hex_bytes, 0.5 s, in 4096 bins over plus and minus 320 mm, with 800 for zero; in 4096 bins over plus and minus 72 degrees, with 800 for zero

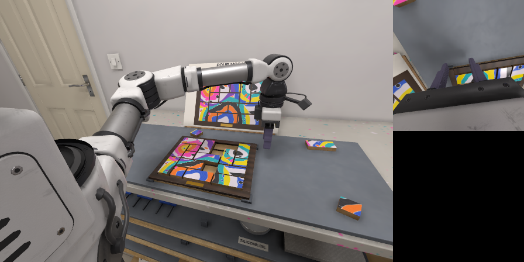R 198 321 498, -2 100 -1, -30 -2 -95, 48. Base. Camera 389, -4 47 88, 100 9 0

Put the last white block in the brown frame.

B1E69281E7FC8007D08F4800800800
